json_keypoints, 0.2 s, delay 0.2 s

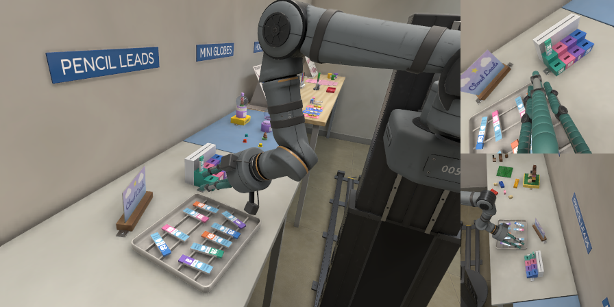R 69 -501 898, -25 -79 -56, -94 8 32, 30. Base. Camera 639 -190 1293, -83 -36 -43, -43 90 5
{"arm": {"points": [99.9, -406.7, 964.9, 93.0, -503.3, 889.7, 45.7, -499.3, 905.6]}, "base": [0.0, 0.0, 0.000]}

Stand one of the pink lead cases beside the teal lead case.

{"arm": {"points": [134.3, -403.7, 971.6, 123.5, -497.2, 893.1, 80.0, -473.3, 886.5]}, "base": [-0.1, 0.0, 0.000]}
